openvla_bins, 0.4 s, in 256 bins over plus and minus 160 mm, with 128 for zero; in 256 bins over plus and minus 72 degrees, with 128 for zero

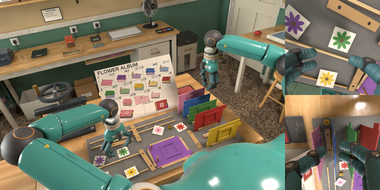R 316 -48 991, 9 80 60, 35 54 -77, 22, tips 0 -20 146, 12 19 146, -12 18 146. L -99 235 872, 10 80 60, 79 -43 44, 52, tips 0 35 134, 12 -33 133, -12 -33 133. Base. Camera 1638, -10 -80 -59

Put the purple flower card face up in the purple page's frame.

128 128 128 128 128 128 43 128 128 128 128 128 128 128 128 128 96 134 131 130 151 146 104 128 128 127 128 127 128 128 128 128 128 128 128
